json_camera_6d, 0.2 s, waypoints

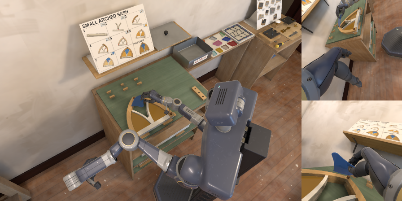R -58 -9 1461, -86 19 48, -44 -75 -50, 0, tips 14 40 123, 23 52 125, 5 54 124, -10 43 56, -22 42 51. L -295 394 1147, -4 58 81, -37 75 -55, 96, tips 15 12 123, 21 -106 124, 4 -106 125, -13 -107 122, -28 -104 102. Base. Camera 1314, 4 -58 -81
{"right": {"position": [-0.058, -0.009, 1.461], "rotation": [-0.262, 0.639, -0.723, -0.440, -0.746, -0.500], "gripper": 0.000, "thumb": [0.014, 0.040, 0.123], "index": [0.023, 0.052, 0.125], "middle": [0.005, 0.054, 0.124], "ring": [-0.010, 0.043, 0.056], "little": [-0.022, 0.042, 0.051]}, "left": {"position": [-0.295, 0.394, 1.147], "rotation": [0.930, 0.318, -0.187, -0.367, 0.747, -0.555], "gripper": 0.096, "thumb": [0.015, 0.012, 0.123], "index": [0.021, -0.106, 0.124], "middle": [0.004, -0.106, 0.125], "ring": [-0.013, -0.107, 0.122], "little": [-0.028, -0.104, 0.102]}, "base": [0.000, 0.000, 0.000]}

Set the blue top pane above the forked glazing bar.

{"right": {"position": [-0.052, 0.000, 1.459], "rotation": [-0.259, 0.639, -0.724, -0.436, -0.747, -0.503], "gripper": 0.000, "thumb": [0.017, 0.051, 0.120], "index": [0.021, 0.041, 0.121], "middle": [0.005, 0.047, 0.121], "ring": [-0.011, 0.043, 0.056], "little": [-0.021, 0.041, 0.052]}, "left": {"position": [-0.295, 0.394, 1.147], "rotation": [0.930, 0.318, -0.186, -0.367, 0.746, -0.555], "gripper": 0.096, "thumb": [0.015, 0.012, 0.123], "index": [0.021, -0.106, 0.124], "middle": [0.004, -0.106, 0.125], "ring": [-0.013, -0.107, 0.122], "little": [-0.028, -0.104, 0.102]}, "base": [0.000, 0.000, 0.000]}
